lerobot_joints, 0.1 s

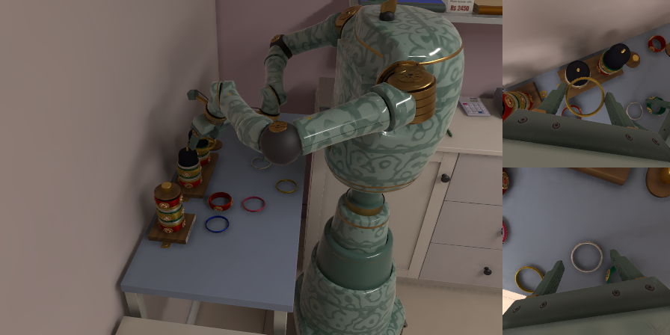R joints 59 45 -92 125 71 -93 -85, 339 -151 54, 20 6 -98, 31 -95 1, 85. L joints 81 20 -88 91 86 -72 -134, 523 -20 189, 33 -36 -87, -75 -66 0, 71. Torso joints 446. Base. Camera 452 1112 896, -5 -81 -58, -100 7 0
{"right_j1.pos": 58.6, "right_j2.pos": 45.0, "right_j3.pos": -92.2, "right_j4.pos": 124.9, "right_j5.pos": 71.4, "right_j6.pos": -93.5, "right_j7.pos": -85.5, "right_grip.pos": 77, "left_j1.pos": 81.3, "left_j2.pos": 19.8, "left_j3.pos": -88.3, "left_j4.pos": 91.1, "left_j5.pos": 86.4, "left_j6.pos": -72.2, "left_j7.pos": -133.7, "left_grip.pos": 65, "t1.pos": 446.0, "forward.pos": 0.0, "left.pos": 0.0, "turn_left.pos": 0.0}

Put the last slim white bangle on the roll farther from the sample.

{"right_j1.pos": 58.6, "right_j2.pos": 44.9, "right_j3.pos": -92.2, "right_j4.pos": 124.9, "right_j5.pos": 71.4, "right_j6.pos": -93.5, "right_j7.pos": -85.4, "right_grip.pos": 77, "left_j1.pos": 80.8, "left_j2.pos": 14.0, "left_j3.pos": -87.1, "left_j4.pos": 79.6, "left_j5.pos": 87.2, "left_j6.pos": -70.3, "left_j7.pos": -139.4, "left_grip.pos": 56, "t1.pos": 445.9, "forward.pos": 0.0, "left.pos": 0.0, "turn_left.pos": 0.0}
